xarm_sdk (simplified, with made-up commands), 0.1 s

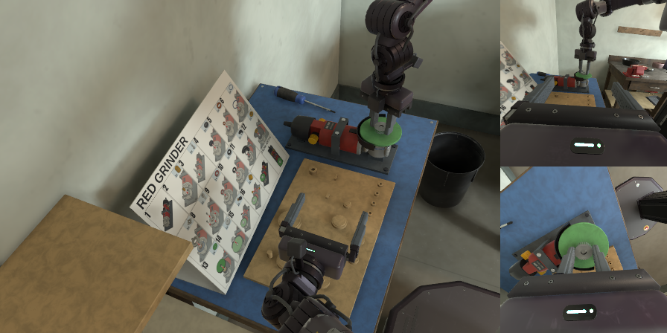R 392 -197 116, 0 0 -100, -92 40 0, 33. L 406 148 212, -1 -100 0, -100 1 0, 110. Base. Camera 267 609 898, 36 -55 -75, -90 -42 -12
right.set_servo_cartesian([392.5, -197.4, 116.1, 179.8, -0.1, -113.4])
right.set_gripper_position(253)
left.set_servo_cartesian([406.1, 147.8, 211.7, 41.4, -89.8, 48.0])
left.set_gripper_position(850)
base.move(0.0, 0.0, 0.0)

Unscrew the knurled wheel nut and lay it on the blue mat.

right.set_servo_cartesian([392.2, -198.0, 116.6, 179.8, -0.1, -84.4])
right.set_gripper_position(7)
left.set_servo_cartesian([406.0, 147.9, 211.5, 43.2, -89.8, 46.2])
base.move(0.1, 0.1, 0.0)
